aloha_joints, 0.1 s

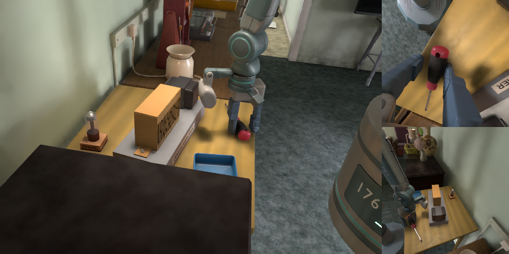R joints 62 49 119 -3 11 44, 236 -398 16, -1 0 -100, 97 -23 -1, 47. Torso joints 265. Base. Camera 672 227 519, -36 -75 -56, -92 39 7
[1.088, 0.862, 2.081, -0.051, 0.199, 0.766, 0.53, 0.265, 0.000, 0.000, 0.000]

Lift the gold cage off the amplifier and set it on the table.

[1.093, 0.842, 2.086, 0.008, 0.217, 0.703, 0.53, 0.265, 0.000, 0.000, 0.000]
